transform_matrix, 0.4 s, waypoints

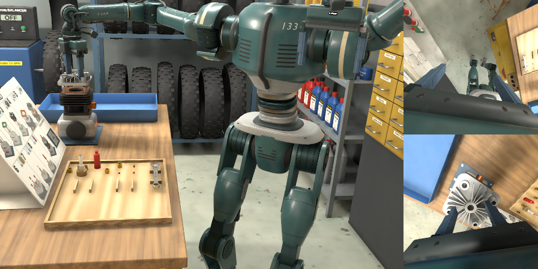R 185 -720 254, 0 0 -100, 15 99 0, 63. L 345 233 440, 0 0 -100, 0 -100 0, 110. Base. Camera 1278 451 617, -81 -46 -36, -51 86 3
right matrix: -0.989 0.151 -0.003 0.185 0.151 0.989 -0.003 -0.720 0.002 -0.003 -1.000 0.254; gripper: 0.063
left matrix: 1.000 0.000 0.000 0.345 0.000 -1.000 0.000 0.233 0.000 0.000 -1.000 0.440; gripper: 0.110
base: 0.000 0.000 0.000

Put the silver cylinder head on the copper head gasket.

right matrix: -0.988 0.152 -0.002 0.185 0.152 0.988 -0.003 -0.720 0.002 -0.003 -1.000 0.246; gripper: 0.065
